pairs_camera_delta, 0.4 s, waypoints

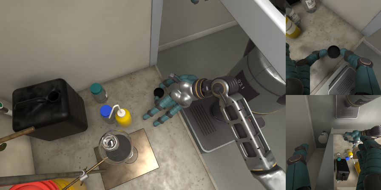R 148 -409 559, 2 38 92, 37 86 -36, 202, tips 0 -119 232, 37 116 235, 0 116 235, -37 116 235. L 94 -14 920, -59 5 81, 40 -85 34, 52, tips 0 43 234, 37 -164 206, 0 -37 231, -37 -164 206. Camera 1786, -2 -38 -93

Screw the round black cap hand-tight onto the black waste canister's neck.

R: position x=+0 y=+0 z=+0 rotation rx=+0.0 ry=-0.1 rz=+0.0 | L: position x=+0 y=-3 z=-8 rotation rx=+0.0 ry=-0.3 rz=+0.1 grip=-15 thumb thumb_x=+0 thumb_y=-2 thumb_z=-3 index index_x=+0 index_y=+0 index_z=+0 middle middle_x=+0 middle_y=+4 middle_z=-1 ring ring_x=+0 ring_y=+0 ring_z=+0
